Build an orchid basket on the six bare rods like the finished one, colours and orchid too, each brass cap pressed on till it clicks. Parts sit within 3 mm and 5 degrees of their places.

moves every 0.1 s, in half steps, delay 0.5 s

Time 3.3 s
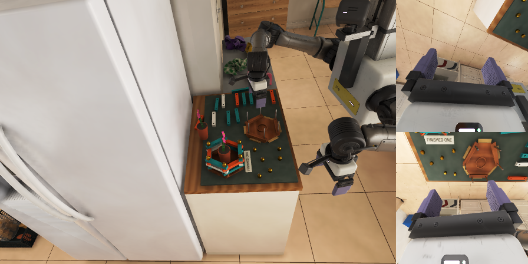C546 R535682466500600500486500599094e558650544 L572676358500600500486500599094e653639352

hold
hold
hold
hold
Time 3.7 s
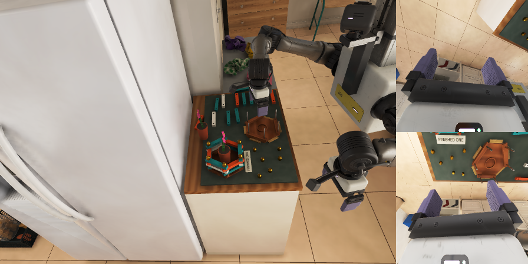C546 R535682457500600500485500599094e557650535 L573676350500600500485500599094e654639344

hold
E494501
E475505
E444512
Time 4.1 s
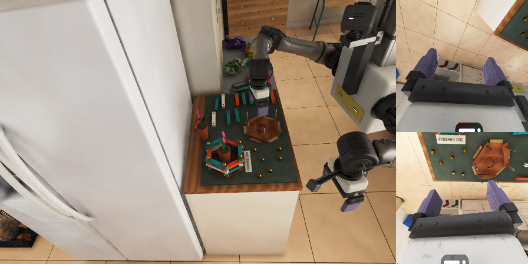C546 R535682458500600500485500599094e557650535 L573676350500600500485500599094e654639344

E409520
E379527
E358531
E349533
E354532
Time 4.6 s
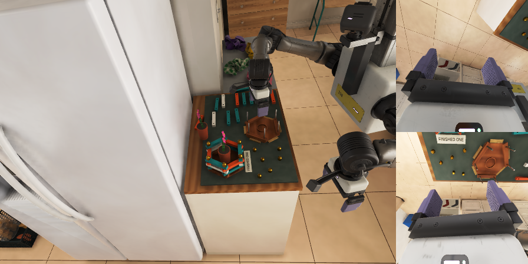C546 R535682458500600500485500599094e557650535 L573676350500600500485500599094e654639344

E371528
E399522
E435514
hold
